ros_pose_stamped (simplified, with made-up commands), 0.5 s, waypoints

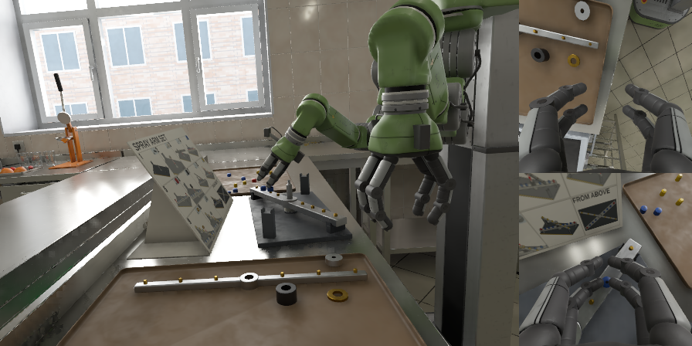R 555 73 93, 57 -21 -79, -34 -94 0, 6, tips 18 -11 147, 18 11 146, -18 12 146, -18 -11 146. L 345 610 149, 0 0 -100, -98 -18 0, 55, tips 19 36 146, 18 -35 146, -18 -36 146, -18 35 146. Base. Camera 533 1102 327, 4 -98 -20, -100 -3 -7
right_pose: {position: {x: 0.5549, y: 0.0726, z: 0.0928}, orientation: {x: 0.933, y: -0.163, z: 0.317, w: 0.055}}
right_gripper: {position: 0.0059}
right_thumb: {thumb_x: 0.0184, thumb_y: -0.0110, thumb_z: 0.1469}
right_index: {index_x: 0.0184, index_y: 0.0110, index_z: 0.1461}
right_middle: {middle_x: -0.0184, middle_y: 0.0120, middle_z: 0.1464}
right_ring: {ring_x: -0.0184, ring_y: -0.0107, ring_z: 0.1462}
left_pose: {position: {x: 0.3446, y: 0.6104, z: 0.1488}, orientation: {x: 0.768, y: -0.641, z: 0.000, w: 0.001}}
left_gripper: {position: 0.0548}
left_thumb: {thumb_x: 0.0185, thumb_y: 0.0356, thumb_z: 0.1461}
left_index: {index_x: 0.0184, index_y: -0.0352, index_z: 0.1461}
left_middle: {middle_x: -0.0184, middle_y: -0.0359, middle_z: 0.1461}
left_ring: {ring_x: -0.0184, ring_y: 0.0355, ring_z: 0.1464}
base: {forward: 0.0000, left: 0.0000, turn_left: 0.000}

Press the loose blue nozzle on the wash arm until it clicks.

right_pose: {position: {x: 0.5543, y: 0.0721, z: 0.0751}, orientation: {x: 0.933, y: -0.163, z: 0.316, w: 0.055}}
right_gripper: {position: 0.0071}
right_thumb: {thumb_x: 0.0184, thumb_y: -0.0114, thumb_z: 0.1472}
right_index: {index_x: 0.0184, index_y: 0.0121, index_z: 0.1464}
right_middle: {middle_x: -0.0184, middle_y: 0.0102, middle_z: 0.1463}
right_ring: {ring_x: -0.0184, ring_y: -0.0113, ring_z: 0.1465}
left_pose: {position: {x: 0.3446, y: 0.6104, z: 0.1487}, orientation: {x: 0.768, y: -0.641, z: 0.000, w: 0.001}}
left_gripper: {position: 0.0547}
left_thumb: {thumb_x: 0.0185, thumb_y: 0.0350, thumb_z: 0.1460}
left_index: {index_x: 0.0184, index_y: -0.0354, index_z: 0.1461}
left_middle: {middle_x: -0.0184, middle_y: -0.0362, middle_z: 0.1461}
left_ring: {ring_x: -0.0184, ring_y: 0.0357, ring_z: 0.1464}
base: {forward: 0.0000, left: 0.0002, turn_left: 0.000}
